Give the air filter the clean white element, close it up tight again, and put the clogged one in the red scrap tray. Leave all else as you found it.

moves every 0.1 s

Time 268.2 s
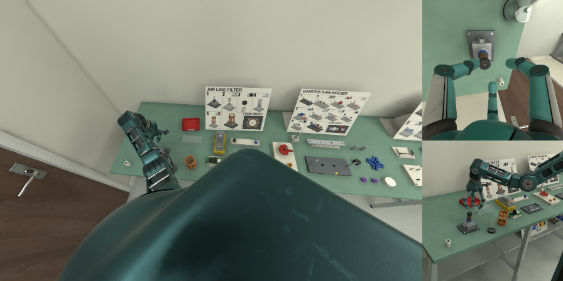C561 R413679342487597481443477421056t500464653i532518652m469518652e451624284

R490521511498512502500
R496528504499506501500
R499528501
R500519499501501500500
hold
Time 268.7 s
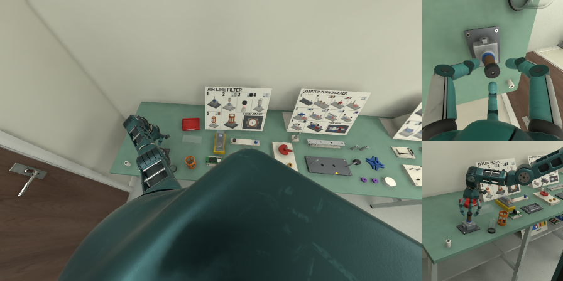C561 R411691344485597481437476427056t500464653i532518652m469518652e447617290

hold
hold
Rt500506500i496497500m504497500
hold
Rt500506500i496497500m504497500
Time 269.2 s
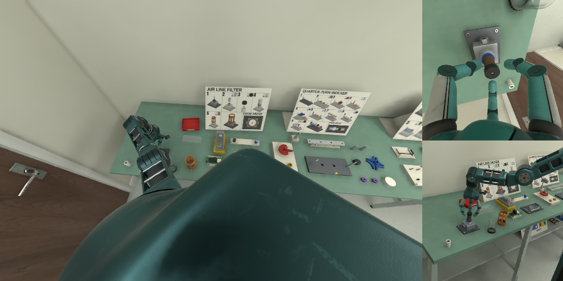C561 R411691344484597482436476427047t500469653i528516652m472516652e447617289

Rt500506500i496497500m504497500
Rt500506500i496497500m504497500
Rt500506500i496497500m504497500
Rt500506500i496497500m504497500
Rt500506500i496497500m504497500
